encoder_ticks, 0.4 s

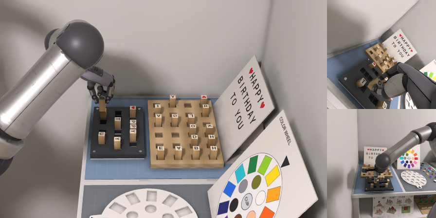R joints 136 15 54 115 -88 -77 125, 450 -17 92, 1 0 -100, 80 -60 1, 5, tips 13 26 105, 13 50 106, 6 37 56, -8 35 50. Torso joints 647. Base. Camera -194 -986 927, 53 60 -60, 77 -64 4
3595,2223,2668,3361,1048,1172,3476,5,13,26,105,13,50,106,6,37,56,-8,35,50,647,0,0,2048

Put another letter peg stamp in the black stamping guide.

3589,2221,2662,3362,1042,1178,3482,0,13,32,102,14,44,104,6,37,57,-8,35,50,647,0,0,2048
